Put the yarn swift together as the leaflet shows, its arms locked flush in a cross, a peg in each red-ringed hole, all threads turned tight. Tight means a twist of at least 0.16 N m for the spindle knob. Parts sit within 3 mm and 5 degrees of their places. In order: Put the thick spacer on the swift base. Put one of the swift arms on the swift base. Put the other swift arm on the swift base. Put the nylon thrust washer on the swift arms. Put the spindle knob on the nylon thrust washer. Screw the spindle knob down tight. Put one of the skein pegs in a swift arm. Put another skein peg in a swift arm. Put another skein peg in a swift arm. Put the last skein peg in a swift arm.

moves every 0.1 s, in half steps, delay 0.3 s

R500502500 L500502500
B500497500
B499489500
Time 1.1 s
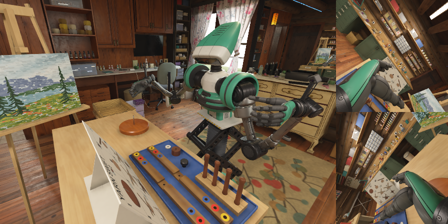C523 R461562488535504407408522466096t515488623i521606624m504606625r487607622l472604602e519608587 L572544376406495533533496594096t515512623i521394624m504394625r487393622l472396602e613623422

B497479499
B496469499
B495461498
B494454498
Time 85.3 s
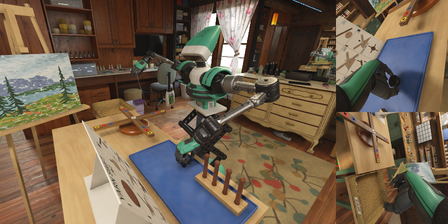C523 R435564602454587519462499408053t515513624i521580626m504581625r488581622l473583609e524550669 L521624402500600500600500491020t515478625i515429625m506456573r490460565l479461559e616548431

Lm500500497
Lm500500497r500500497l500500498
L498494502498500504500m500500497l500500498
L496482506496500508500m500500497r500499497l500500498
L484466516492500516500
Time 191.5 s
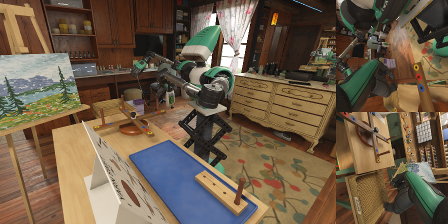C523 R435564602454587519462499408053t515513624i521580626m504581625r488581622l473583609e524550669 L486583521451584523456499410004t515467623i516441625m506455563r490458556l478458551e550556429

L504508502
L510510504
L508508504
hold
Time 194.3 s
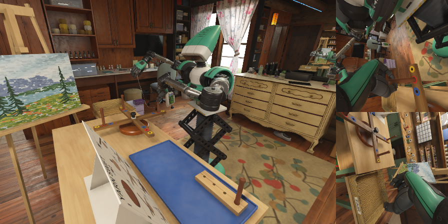C523 R435564602454587519462499408053t515513624i521580626m504581625r488581622l473583609e524550669 L487590522451584524456499410005t515468624i516441625m506455563r490458556l478458551e551559428

Lt500502500i500496500m500500502r500501502l500501501
Lm500501505r500501504l501502503
Lt500501500m500503506l500501503
Li499498500m500500505r500501506l501501505
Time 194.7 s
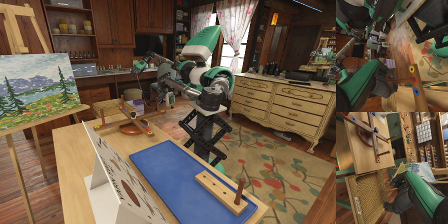C523 R435564602454587519462499408053t515513624i521580626m504581625r488581622l473583609e524550669 L487590522451584523456499410009t515470624i516438625m506455563r490458556l478458551e551559428

Lm500500504r500501505
Lt500501501m500499504r500501505l500500503
Lm500500502r500500502l500500502
Lm500500502r500500502l500500502
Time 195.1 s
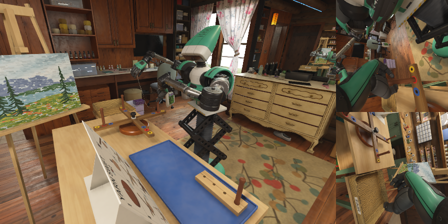C523 R435564602454587519462499408053t515513624i521580626m504581625r488581622l473583609e524550669 L487590522451584523456499410011t515472624i516435625m507457568r490459561l478460555e551559428

Lm500500502
L504496492t500506500i500494500
L514484482t500507500i500493500m500500502l500501501
L523478459
L530478429500498500500e569486476
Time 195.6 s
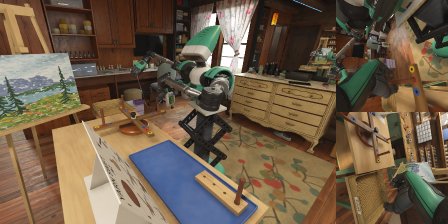C523 R435564602454587519462499408053t515513624i521580626m504581625r488581622l473583609e524550669 L487590522451584524456499410013t515473625i515433625m507457572r490460566l478460559e551559428

L532482405500494500500
L530490393500492500500
L529496391500492500500
L527500389500490498500
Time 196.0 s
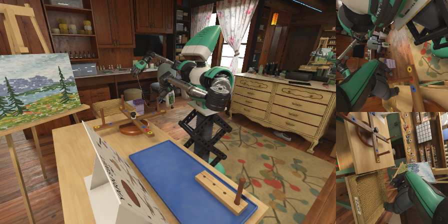C523 R435564603454587519462499408053t515513624i521580626m504581625r488581622l473583609e524550669 L491586513451584523456499410023t515479625i515427625m507457574r490460566l478461560e560558425

L527504389498488498500
L529506389498484498500
L531506389500482500500
L533506391500482500500
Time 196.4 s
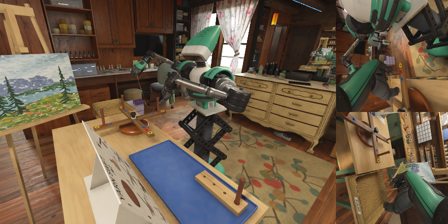C523 R435564602454587519462499408053t515513624i521580626m504581625r488581622l473583609e524550669 L497584491449584521462500407023t515479625i515427625m507457574r490460566l478461560e581557422

L535506393498480498500
L535506393498478498500
L537506393500476500500
L542504395500474500500e555496523
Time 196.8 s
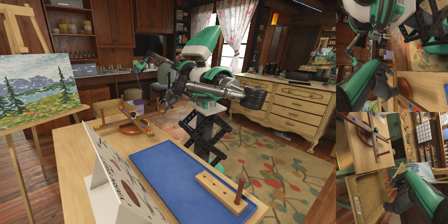C523 R435564602454587519462499408053t515513624i521580626m504581625r488581622l473583609e524550669 L503584467447583514473500404023t515479625i515427625m507457574r490460566l478461560e599555424

L544504397500472498500
L546504399498472498500
L550506401498472498500
L552504401500470500500
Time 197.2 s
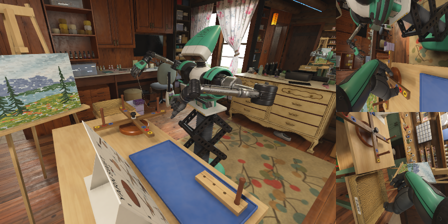C523 R435564602454587519462499408053t515513624i521580626m504581625r488581622l473583609e524550669 L511585445445584505491500400023t515479625i515427625m507457574r490460566l478461560e613553429

L554504403500468500500
L556504405498466500500
L558504407498466500500e526502519
L560504409500466500500
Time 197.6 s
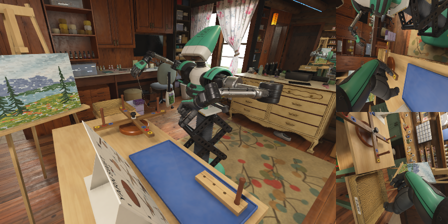C523 R435564602454587519462499408053t515513624i521580626m504581625r488581622l473583609e524550669 L520585423446584494512500401023t515479625i515427625m507457574r490460566l478461560e621552434

L562504409500464500500
L566504410500462498500
L568504414500462498500
L570504414498462500500
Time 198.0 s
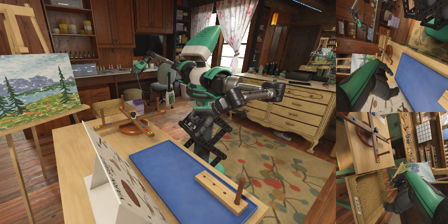C523 R435564602454587519462499408053t515513624i521580626m504581625r488581622l473583609e524550669 L532585402448583481536500407023t515479625i515427625m507457574r490460566l478461560e627552438

L572508416498462500500
L572510418498462500500
L570514420500462500500
L566520422500462498500
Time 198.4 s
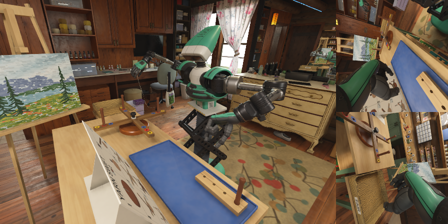C523 R435564602454587519462499408053t515513624i521580626m504581625r488581622l473583609e524550669 L547586382456584468560500420023t515479625i515427625m507457574r490460566l478461560e631551441

L552526433498468498500
L529530451498476500500
L511522472498486500500
L502512490
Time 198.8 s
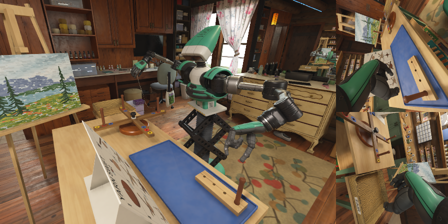C523 R435564602454587519462499408053t515513624i521580626m504581625r488581622l473583609e524550669 L562589365467584457579501439023t515479625i515427625m507457574r490460566l478461560e632551442

L500504500500498500500
hold
hold
hold
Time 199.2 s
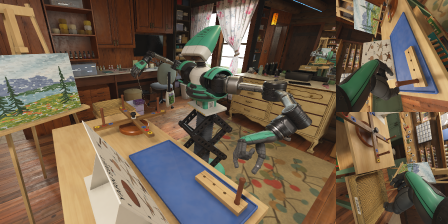C523 R435564602454587519462499408053t515513624i521580626m504581625r488581622l473583609e524550669 L566593357472584453586500449023t515479625i515427625m507457574r490460566l478461560e631552441

L494518492t500496500i500502500
L490534486
L488544480t501492498i501506499m500500498r500500498l501499498
L487544478t500499500i500503500m499500500r500499500l501500500
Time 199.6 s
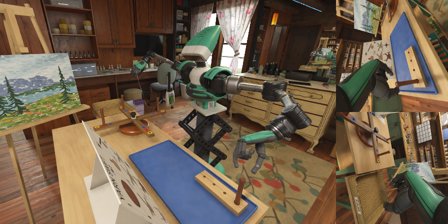C523 R435564602454587519462499408053t515513624i521580626m504581625r488581622l473583609e524550669 L566593357472584453586501449023t515479625i515427625m507457574r490460566l478461560e631552441

L490536482t500496500i500503500r500500499l501500500
L494524488t499503501i499499501m500500501r500500501l500500501
L498512494t500498500i500502500
Lt500502500i499500500
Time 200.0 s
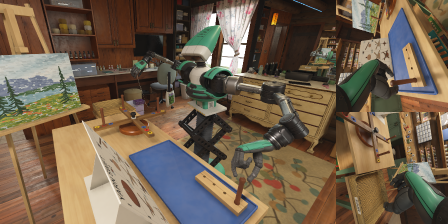C523 R435564602454587519462499408053t515513624i521580626m504581625r488581622l473583609e524550669 L563600354472584453586501449014t516473624i516431625m506457573r490460565l479461559e627554437

hold
hold
Lt500494500i501506500
Lt500488500i501511500
